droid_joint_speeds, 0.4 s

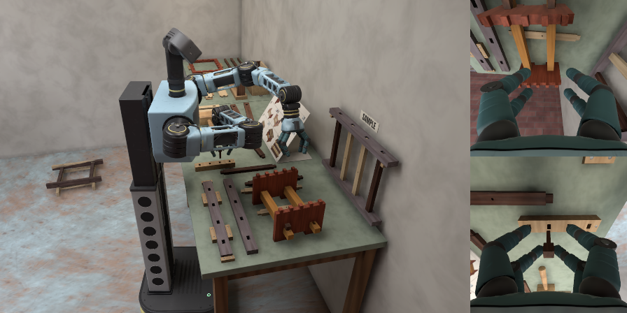R joints 84 -16 -101 100 -100 72 106, 207 187 107, -4 18 -98, -98 -20 0, 52, tips 18 -34 131, 19 34 131, -19 14 129, -19 -15 129. L joints 104 9 -95 77 -73 70 83, 504 -91 272, 10 -34 -94, 96 28 0, 52, tips 19 34 131, 19 -34 131, -19 -35 131, -19 34 131. Torso joints 715. Base. Camera 253 -1308 1010, 1 85 -53, 100 -2 0

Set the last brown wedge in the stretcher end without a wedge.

[0.25, 0.75, 0.42, 0.66, 0.36, 0.26, -0.16, 0.54, 0.000, 0.000, 0.000, 0.000, 0.000, 0.000, 0.000, 0.000, 0.000, 0.000, 0.000, 0.000, 0.00, 0.00, 0.00, 0.00, 0.00, 0.00, 0.00, 0.54, 0.000, 0.000, 0.000, 0.000, 0.000, 0.000, 0.000, 0.000, 0.000, 0.000, 0.000, 0.000, 0.000, 0.000, 0.000, 0.000]
